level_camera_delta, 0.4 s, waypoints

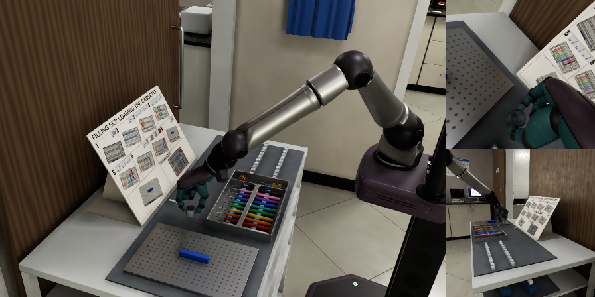R -56 723 957, 0 100 0, -100 0 6, 13, tips 15 27 124, 15 66 125, 7 43 69, -10 40 61, -21 39 55. Base. Camera 1646, 2 48 88, 100 -5 0

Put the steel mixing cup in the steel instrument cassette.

R572486568503509501487t501511497i501489497m500500495r500501496l500501497 B500500500
